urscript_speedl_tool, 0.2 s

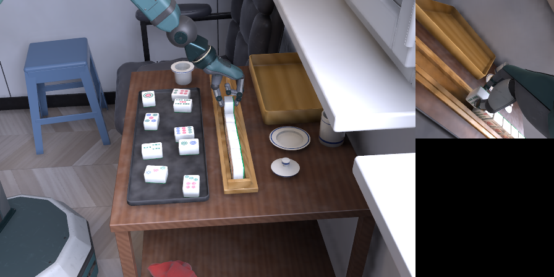R 36 692 1114, 0 100 -7, 100 0 7, 11, tips 16 29 125, 16 66 125, 6 44 67. Camera 779, -2 59 81, 100 3 0

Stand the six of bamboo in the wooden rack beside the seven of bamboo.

speedl(in_tool([-0.003, -0.002, 0.016, 0.00, 0.00, 0.00]), a=5)
rq_move(255)
set_thumb([0.000, 0.000, 0.000])
set_index([0.000, 0.000, 0.000])
set_middle([0.000, 0.000, 0.000])
